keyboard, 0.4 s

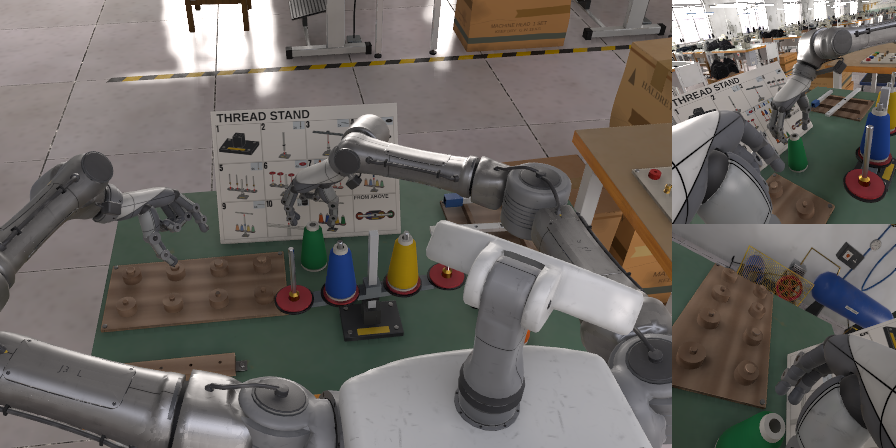R -57 903 1104, 0 100 -1, -97 0 23, 60, tips 12 13 134, 26 89 136, 7 88 135, -11 43 71. L -268 784 899, 47 87 -11, -47 14 -87, 47, tips 12 -8 134, 16 -94 136, 7 -47 80, -11 -43 72. Base. Camera 1028, -1 64 77, 100 1 0

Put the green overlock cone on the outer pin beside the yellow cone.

R> f11 x6 thumb 0 4 0 index 0 -3 0 middle 0 -3 0 L> x1
